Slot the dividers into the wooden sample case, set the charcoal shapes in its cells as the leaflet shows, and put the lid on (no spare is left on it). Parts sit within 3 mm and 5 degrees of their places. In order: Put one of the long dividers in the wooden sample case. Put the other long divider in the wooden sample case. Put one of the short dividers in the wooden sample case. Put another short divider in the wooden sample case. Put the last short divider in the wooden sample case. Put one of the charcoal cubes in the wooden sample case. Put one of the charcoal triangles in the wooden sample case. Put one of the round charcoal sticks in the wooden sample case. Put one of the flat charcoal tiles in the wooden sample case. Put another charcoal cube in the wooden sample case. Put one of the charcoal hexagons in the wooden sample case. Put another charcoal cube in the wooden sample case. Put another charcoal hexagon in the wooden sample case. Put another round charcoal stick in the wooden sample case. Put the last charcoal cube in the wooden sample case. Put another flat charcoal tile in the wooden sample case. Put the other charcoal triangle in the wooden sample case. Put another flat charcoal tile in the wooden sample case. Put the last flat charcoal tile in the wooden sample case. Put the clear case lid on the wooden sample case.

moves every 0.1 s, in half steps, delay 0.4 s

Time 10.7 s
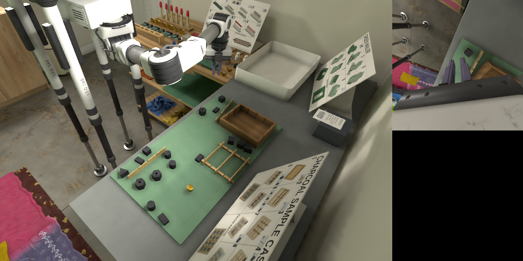C547 R526645482500600500600500495013e478589406

R526546424498538500500
R525542428500534500500
R520532441500526498500e480524487
R515522456500518498500
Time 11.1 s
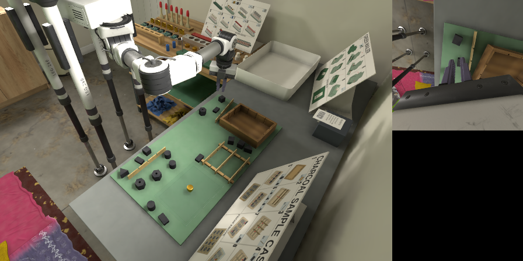C547 R531656466500600500595500468013e471594399

R507512477498510500500
hold
R500500500500500500500
hold
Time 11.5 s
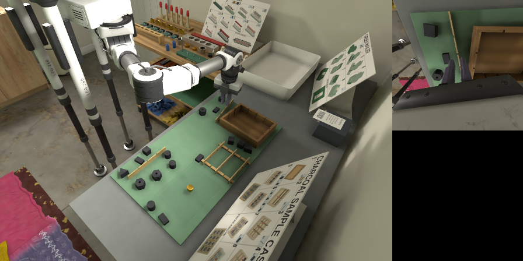C547 R536664453500600501585501448013e466599396

hold
R500488510
R500478518
R499488520
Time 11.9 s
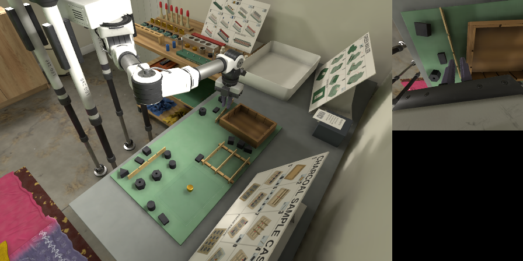C547 R537665451500600501584500446013e465600395

R500508516498498500500
R500514510
hold
hold
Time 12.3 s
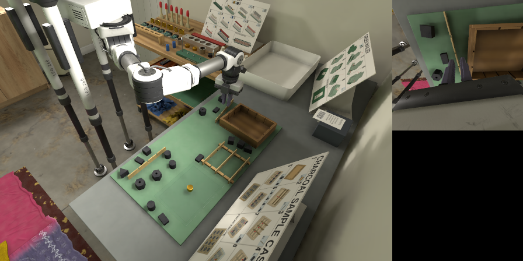C547 R537662453500600501584500446013e465599396

R500500500
R500504500
R500516500
R500530500
R500542500
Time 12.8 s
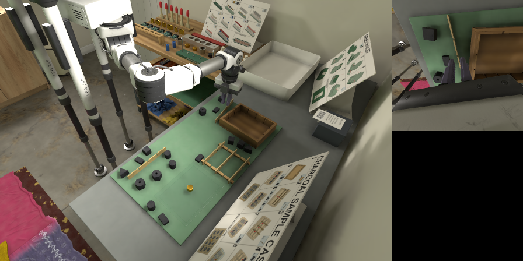C547 R536664455500600500584500446013e467599396

R500544500
R500536500
R500526500
R500514500
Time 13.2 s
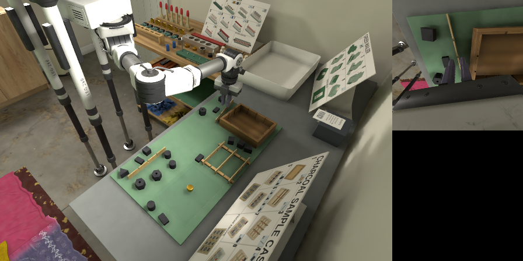C547 R536667455500600500584500446013e467601396

hold
hold
R500500500
R500500500500500500487
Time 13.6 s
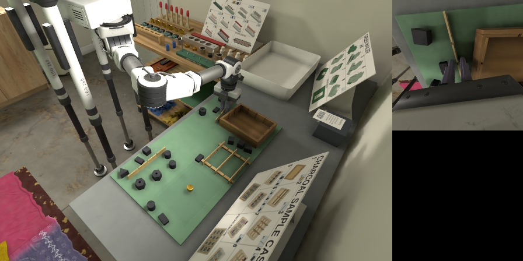C547 R536674455500600500584500446013e467604396

hold
hold
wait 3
R500498500
R500482500
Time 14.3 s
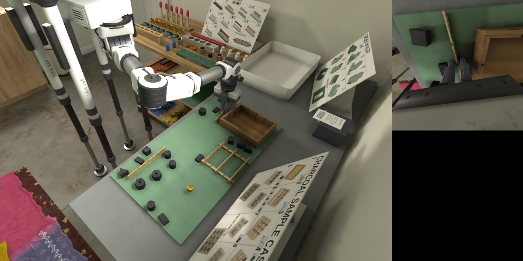C547 R536675455500600500584500446009e467605396

R500464500
R500446500
R502438500500498500500
R507446496500486500500
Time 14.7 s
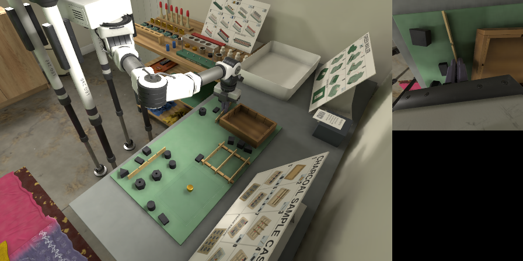C547 R536675455500600500584500446002e467605396

R513462489500472500500
R518476486500466502500
R523482483498464501500
R525484481498464500500
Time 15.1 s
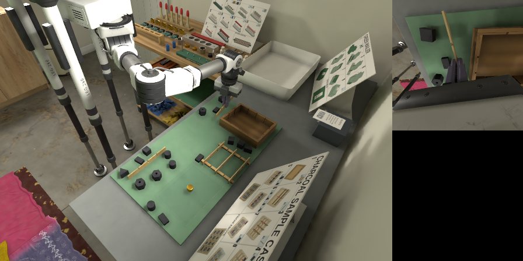C547 R536665455500600500585500447002e467600396

R525488479498464500500
R525492479498464500500
R525494479498464500500
R526496477498464500500
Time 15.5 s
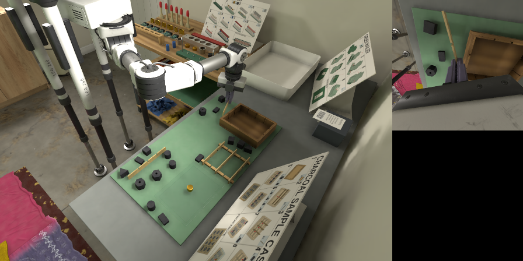C547 R540659452500600499594500466002e468597397

R526498477498464500500
R528500478498464500500
R528500478498464500500
R528500478498464500500
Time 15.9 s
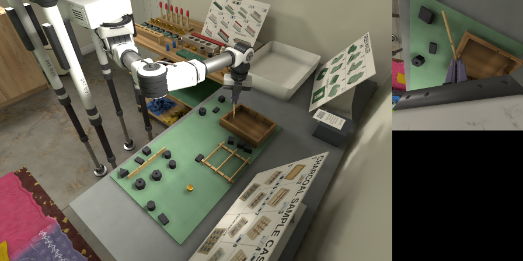C547 R545657448500600498600499491002e469596398

R526502477498464500500
R526504477498464500500
R528504478498464500500
R527504480498464500500
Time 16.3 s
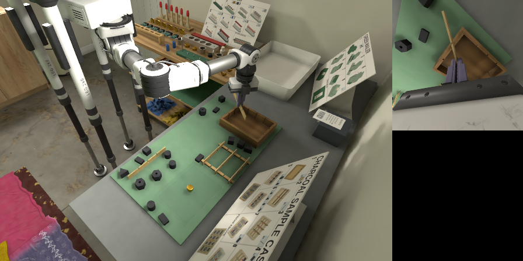C547 R551657443501600497599499517002e471597399

R527508480498464500500
R525512481498464500500
R523516481499464498500
R520518484500470498500
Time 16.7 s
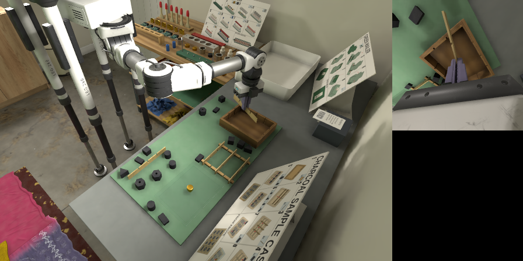C547 R556657439502600496591500542002e473598400

R515518487500476500500
R510512492498486500500
hold
hold
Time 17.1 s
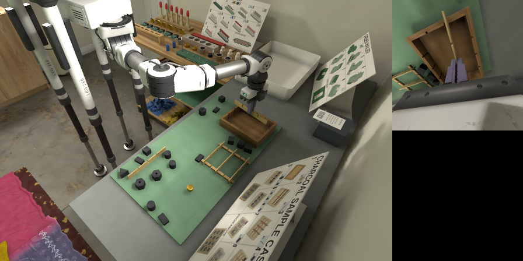C547 R561660435504600496577500563002e475599402

hold
hold
R501500502502500500500
R501502504
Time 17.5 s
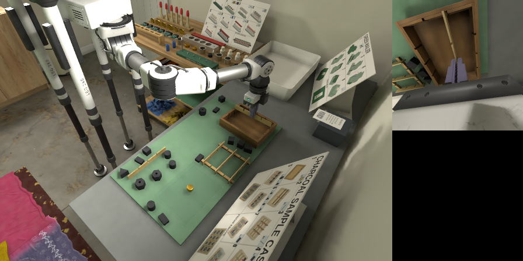C547 R564662433504600496570500572002e476601402

R501506502
R500508500
R500508500
R500508500
R500506500
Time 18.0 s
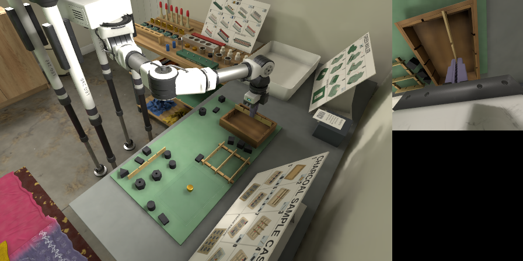C547 R564662434504600497570499572002e476601402

hold
hold
R498502501
R497504503
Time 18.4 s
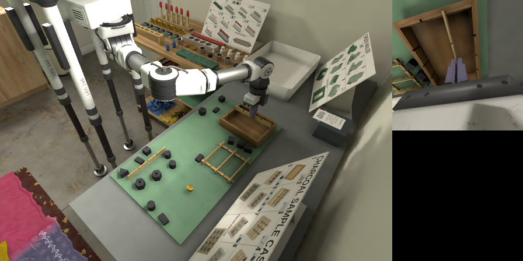C547 R564664433504600497570499572002e476602402

hold
R500504502503500503500
R500506502505500505500
R500506502507500506500
R500504500
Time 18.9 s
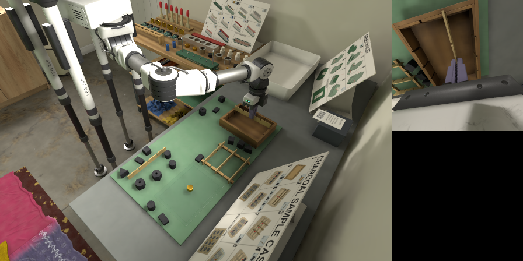C547 R563665434504600497570499572002e476602402

hold
hold
R500506500500500502500
R500514500
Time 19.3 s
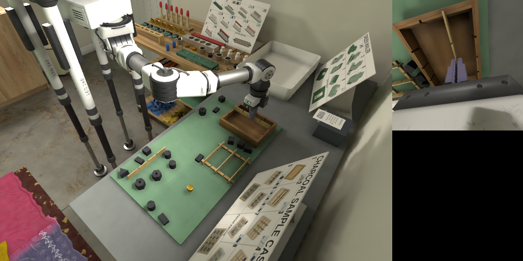C547 R563666434501600500570499572002e477603403

R500522500
R500524500498500500500
R500524500
R500522500
R500518500
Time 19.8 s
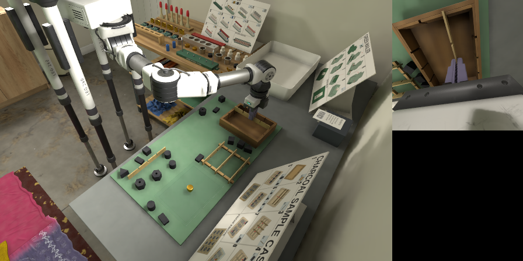C547 R563667434500600500570500572002e478604403

R500512500
R500506500
hold
hold
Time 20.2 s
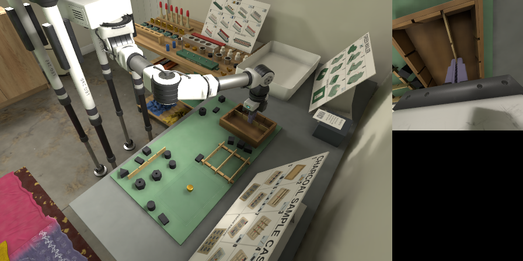C547 R563672434500600499570500572002e478606403

R500500500500500500511
hold
hold
hold
hold
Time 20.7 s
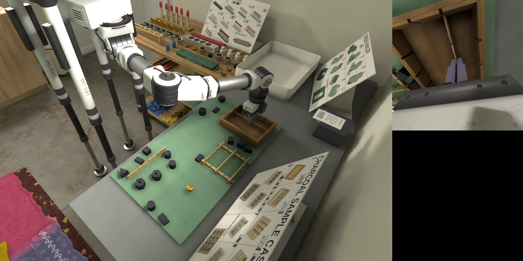C547 R563674434500600499570500572002e478607403

hold
R500488500
R500476500
R500462500
R497454497500502500500e497488497
R482446490500512500500e482480488
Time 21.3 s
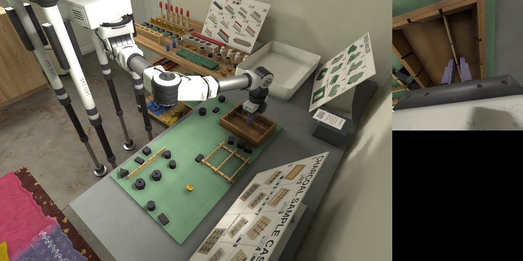C547 R563674434500600499570500572013e478607403

R463444481502524500500
R438454469500532500500
R417468460500536500500
R404486453500540500500
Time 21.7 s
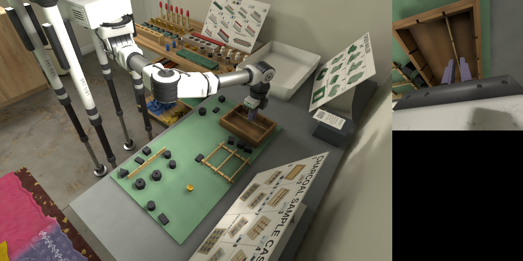C547 R563667434501600499570500572013e477604403

R401494450502540500500
R399500449501540502500
R400502452501540502500
R400502452500540500500
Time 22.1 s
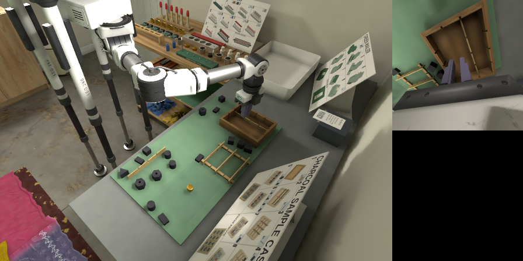C547 R552657428501600499583500556013e466599396

R400500452500540500500
R401500450501540502500
R401500450501540502500
R401502450500538500500e391504501
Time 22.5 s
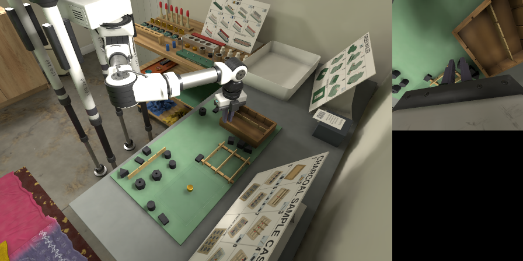C547 R532657418501600500595500531013e445598388

R400500452500538500500e391508507
R400500452502540500500e390504515
R400500452501540502500
R401500450500540502500
